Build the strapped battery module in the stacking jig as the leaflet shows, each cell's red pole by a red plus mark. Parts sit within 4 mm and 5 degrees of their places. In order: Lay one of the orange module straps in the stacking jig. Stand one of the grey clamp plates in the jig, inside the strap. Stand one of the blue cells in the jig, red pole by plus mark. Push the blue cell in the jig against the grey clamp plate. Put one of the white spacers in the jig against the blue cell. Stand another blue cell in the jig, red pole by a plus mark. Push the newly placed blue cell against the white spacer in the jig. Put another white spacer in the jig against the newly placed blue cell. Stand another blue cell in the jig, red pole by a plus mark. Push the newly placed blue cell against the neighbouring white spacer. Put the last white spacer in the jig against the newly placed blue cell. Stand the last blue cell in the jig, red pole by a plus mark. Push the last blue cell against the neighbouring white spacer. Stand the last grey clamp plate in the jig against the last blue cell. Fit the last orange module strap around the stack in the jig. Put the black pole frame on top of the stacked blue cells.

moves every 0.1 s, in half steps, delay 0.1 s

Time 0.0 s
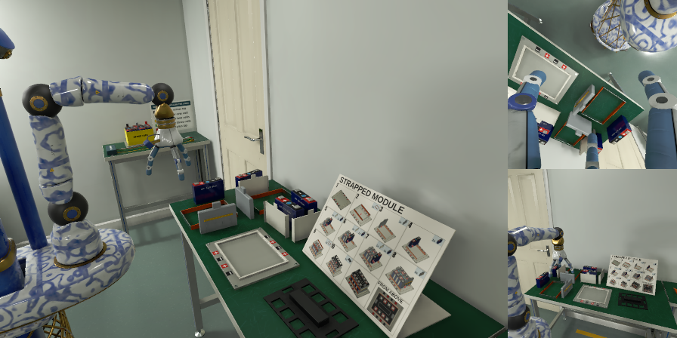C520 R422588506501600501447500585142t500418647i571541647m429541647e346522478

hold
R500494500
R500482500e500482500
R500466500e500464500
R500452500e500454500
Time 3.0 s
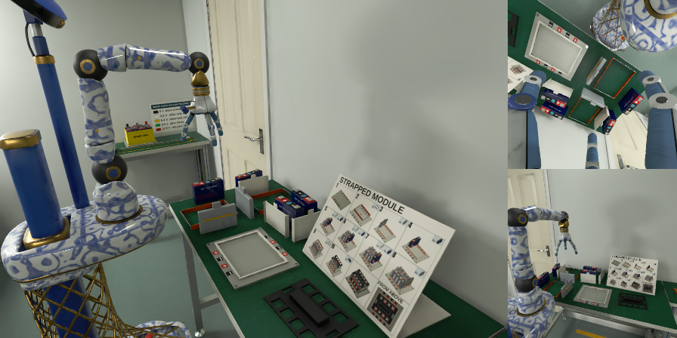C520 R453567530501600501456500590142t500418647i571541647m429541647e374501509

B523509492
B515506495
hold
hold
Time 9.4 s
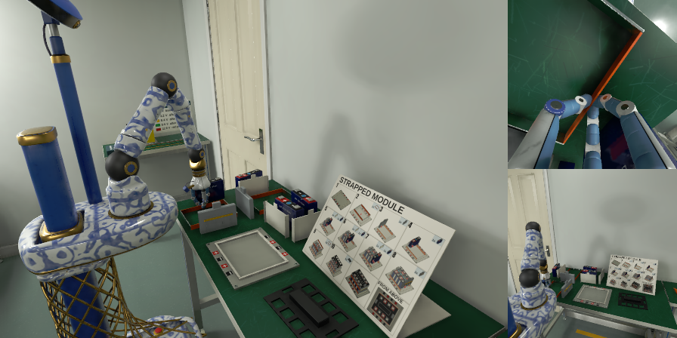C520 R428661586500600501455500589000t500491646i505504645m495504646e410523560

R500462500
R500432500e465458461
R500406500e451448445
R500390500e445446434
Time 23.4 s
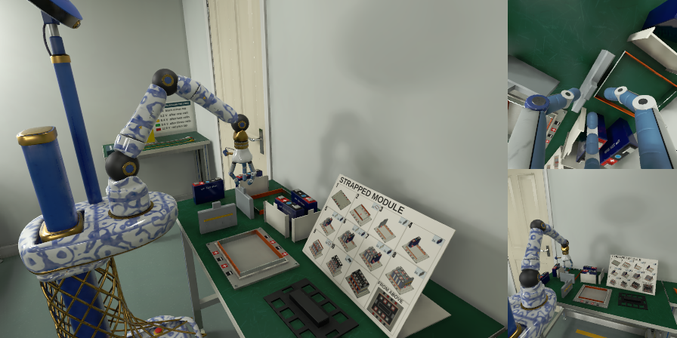C520 R478628572500600500590500543042t500471646i525514647m475514647e414519551

R502536498
R502544500
R500538500
R500524500
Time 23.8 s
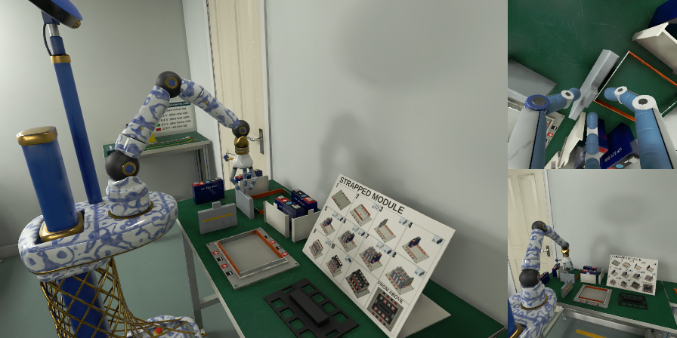C520 R479635572500600500590500544042t500471646i525514647m475514647e417522552

hold
hold
Rt500502500i497498500m502499500
Rt500505500i495497500m504498500
hold
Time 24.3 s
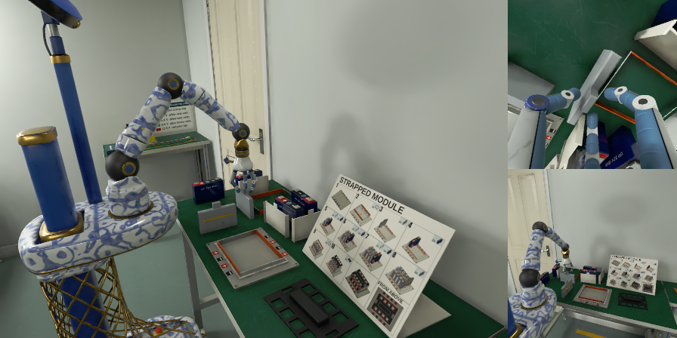C520 R479637572500600500590500544040t500472646i524514647m476514646e418523553

Rt500505500i495497500m504498500
Rt500504500i495497500m504497500
Rt500504500i495497500m504497500
Rt500504500i495497500m504497500
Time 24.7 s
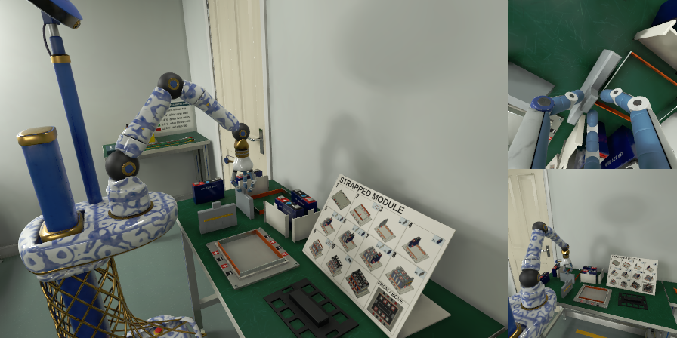C520 R479637572500600500590500544029t500478646i519511647m480512647e418523553

Rt500504500i495497500m504498500
Rt500505500i495497499m504498500
Rt500500501i495497499m505498500
Rt500499500i495497499m505498500
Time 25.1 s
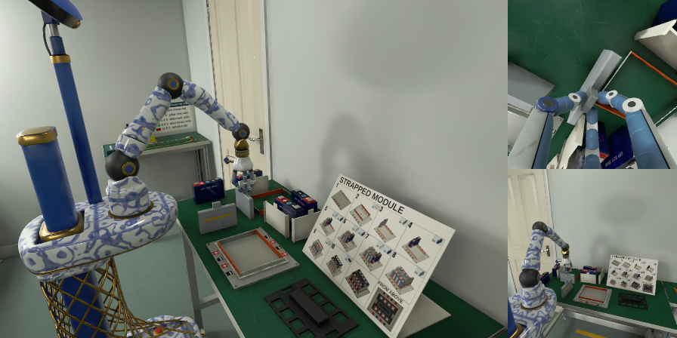C520 R479637572500600500590500544018t500482647i513508647m485509647e418523553

Ri495497500m505497500
Ri495497500m505497500
Ri500499500m505497500
Rm505496499
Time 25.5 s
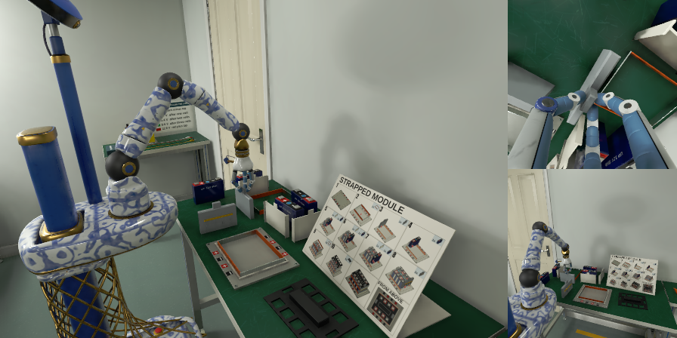C520 R479637572500600500590500544013t500480647i509506647m490506647e418523553

Rm506496499
Rt500512495i485491491m513492491
Rt500523488i473484479m525485479
Rt500530481i466480468m531480468
